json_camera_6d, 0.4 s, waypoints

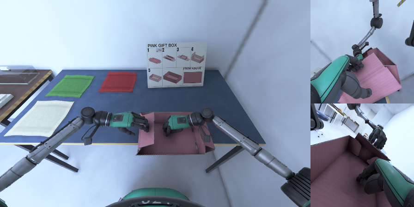R 64 157 613, -38 61 69, -93 -25 -28, 0, tips 14 50 118, 23 47 125, 3 48 124, -13 51 122, -27 53 109. L -73 130 539, 56 55 61, -83 38 41, 67, tips 15 -6 125, 21 -88 126, 4 -88 125, -13 -87 122, -27 -90 109. Base. Head 0 44. Camera 576, 0 -67 -74
{"right": {"position": [0.064, 0.157, 0.613], "rotation": [-0.005, 0.748, -0.664, -0.925, -0.255, -0.281], "gripper": 0.000, "thumb": [0.014, 0.050, 0.118], "index": [0.023, 0.047, 0.125], "middle": [0.003, 0.048, 0.124], "ring": [-0.013, 0.051, 0.122], "little": [-0.027, 0.053, 0.109]}, "left": {"position": [-0.073, 0.130, 0.539], "rotation": [0.004, 0.741, -0.671, -0.828, 0.379, 0.414], "gripper": 0.067, "thumb": [0.015, -0.006, 0.125], "index": [0.021, -0.088, 0.126], "middle": [0.004, -0.088, 0.125], "ring": [-0.013, -0.087, 0.122], "little": [-0.027, -0.090, 0.109]}, "base": [0.000, 0.000, 0.000], "head": [0.000, 0.769]}

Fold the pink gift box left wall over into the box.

{"right": {"position": [0.066, 0.161, 0.617], "rotation": [-0.005, 0.744, -0.668, -0.927, -0.254, -0.275], "gripper": 0.000, "thumb": [0.010, 0.042, 0.120], "index": [0.026, 0.052, 0.126], "middle": [0.003, 0.050, 0.125], "ring": [-0.013, 0.051, 0.122], "little": [-0.027, 0.053, 0.109]}, "left": {"position": [-0.065, 0.147, 0.550], "rotation": [0.006, 0.742, -0.671, -0.857, 0.349, 0.379], "gripper": 0.067, "thumb": [0.015, -0.006, 0.125], "index": [0.021, -0.087, 0.126], "middle": [0.004, -0.087, 0.125], "ring": [-0.013, -0.088, 0.122], "little": [-0.027, -0.090, 0.109]}, "base": [0.000, 0.000, 0.000], "head": [0.003, 0.767]}
